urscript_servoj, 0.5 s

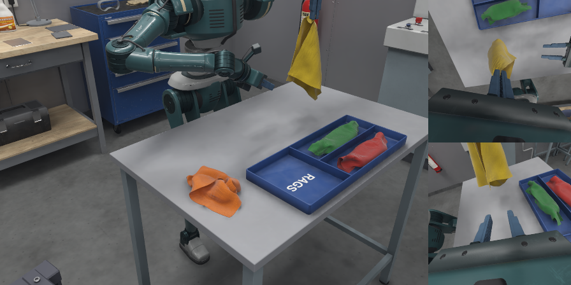R joints 64 64 -75 114 -58 44 -57, 413 -107 194, 6 85 -52, 100 -8 -2, 34. L joints 122 28 -95 91 -62 99 42, 436 95 389, 1 -1 -100, -39 -92 1, 3. Torso joints 466. Base. Camera 1201 -1049 665, -65 58 -49, 67 74 -2
servoj([1.1101, 1.1107, -1.3140, 1.9927, -1.0063, 0.7726, -0.9931]) # right
rq_move(176) # right
servoj([2.1274, 0.4814, -1.6583, 1.5886, -1.0747, 1.7206, 0.7268]) # left
rq_move(249) # left
set_torso([0.466])
set_base([0.000, 0.000, 0.0000])

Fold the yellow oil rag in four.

servoj([1.1323, 1.0857, -1.3249, 2.0237, -1.0539, 0.7295, -0.9062]) # right
rq_move(183) # right
servoj([2.1303, 0.4591, -1.6817, 1.5657, -1.0724, 1.7027, 0.8687]) # left
rq_move(254) # left
set_base([0.000, 0.000, -0.0001])
